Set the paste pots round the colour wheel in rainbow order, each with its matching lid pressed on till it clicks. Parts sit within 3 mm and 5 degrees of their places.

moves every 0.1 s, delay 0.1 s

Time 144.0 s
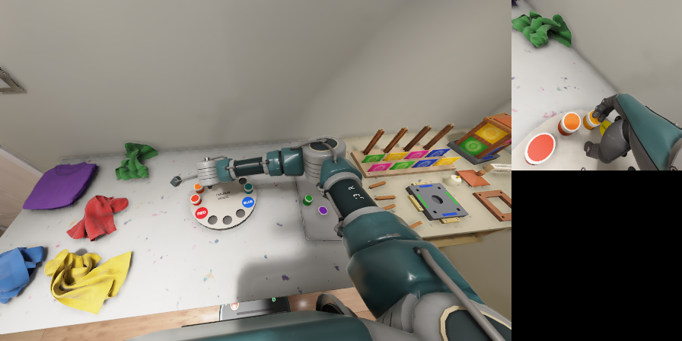C552 R446649351493600503465495594044t515517624i523576625m507575624r490540566l478539559e538580320

R501494500i501504501m501506504e501490503
R501485502i501504500e502486504
R505479502i500500499m500504501e507485504
R520477503i500498499m499498498e521483503
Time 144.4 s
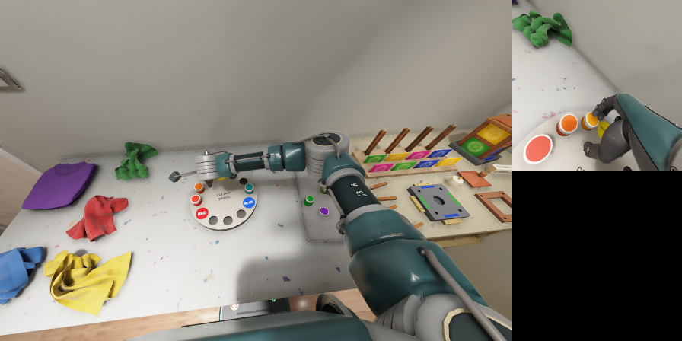C552 R448644350495600499465499594049t515516624i524580626m508581628r490540566l478539559e541575319

R536479508
R547488513500500499500
R551497514m500499499
R551502514500500499500e542492491
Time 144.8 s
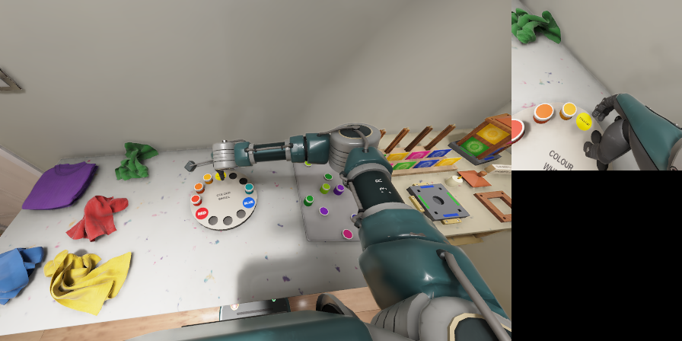C552 R469639356496600499465500594047t515516624i524578625m507578625r490540566l478539559e557570318

R551503514
R551503514
R551503513500500499500
R551503514e534494484
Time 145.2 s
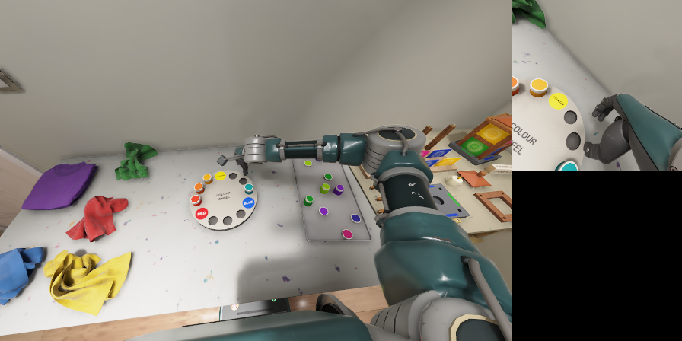C552 R491640362497600499465500594047t515516624i524578625m507578625r490540566l478539559e574568312

R551503514500500499500e531492484
R551503515e531492482
R551503514501500499500e528492482
R551503514
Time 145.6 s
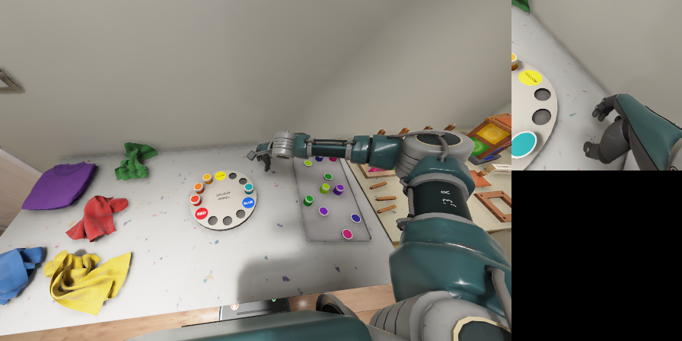C552 R513642369498600500465499594047t515516624i524578625m507578625r490540566l478539559e587564305

R551503514500500499500
R551503514500500499500
R551502514
R551502514e515493486
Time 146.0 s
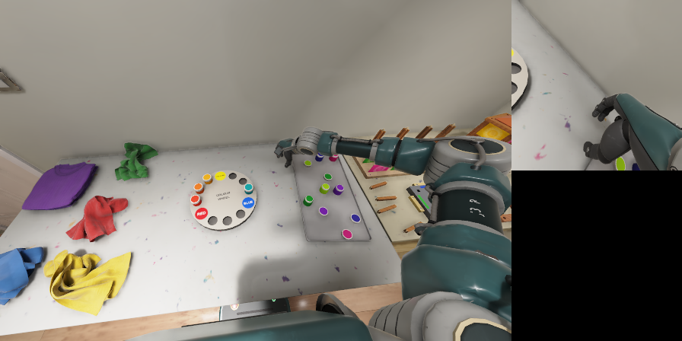C552 R535643375499600500465500594047t515516624i524578625m507578625r490540566l478539559e596562297

R551502514501500499500e511493490
R550502514
R547503512
R537502509500500499500
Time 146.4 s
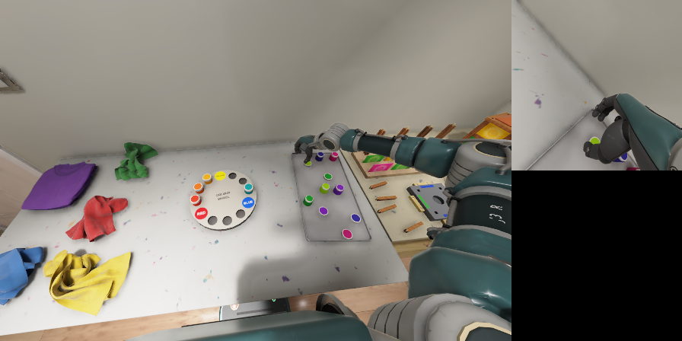C552 R553644381499600500465499594047t515516624i524578625m507578625r490540566l478539559e600560293

R524501506
R510500502
R502499500
hold
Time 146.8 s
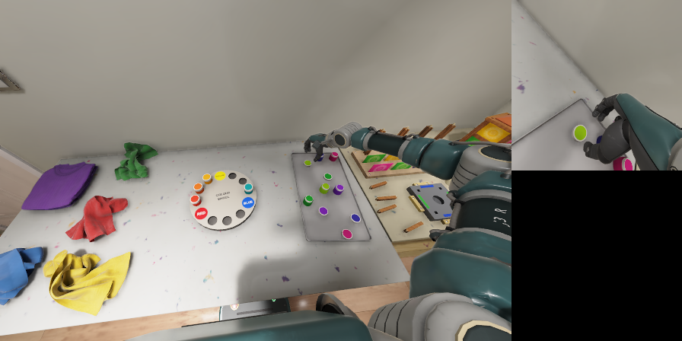C552 R560645383500600500465500594047t515516624i524578625m507578625r490540566l478539559e601561292

hold
hold
hold
R498499498
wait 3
